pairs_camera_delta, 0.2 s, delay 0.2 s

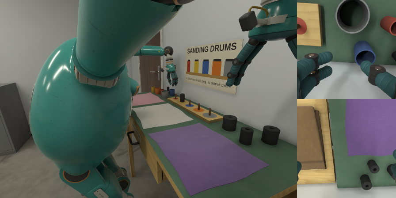R 242 -30 289, 4 96 28, -33 -25 91, 126, tips 0 -75 146, 12 74 147, -12 74 147. L 182 -120 1064, 17 93 31, -34 -24 91, 39, tips 0 29 145, 12 -27 146, -12 -28 147. Base. Camera 1160, -5 -96 -28

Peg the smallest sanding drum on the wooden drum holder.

L: position x=-14 y=-21 z=+75 rotation rx=+1.0 ry=+0.6 rz=-1.9 grip=+1 thumb thumb_x=+0 thumb_y=+0 thumb_z=+0 index index_x=+0 index_y=-1 index_z=+0 middle middle_x=+0 middle_y=-1 middle_z=+0
